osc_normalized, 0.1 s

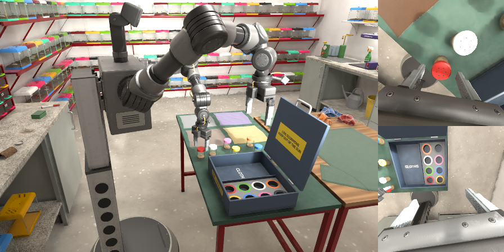R 474 -449 439, 0 0 -100, 0 -100 0, 110. L 447 3 77, 0 0 -100, 41 -91 -1, 72. Base. Camera -71 -1173 799, 32 85 -42, 94 -35 0

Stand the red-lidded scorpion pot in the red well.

[0.000, 0.000, 0.000, 0.000, 0.000, 0.000, -1.00, -0.001, 0.000, -0.048, 0.000, 0.000, 0.000, -0.31, 0.000, 0.000, 0.000]
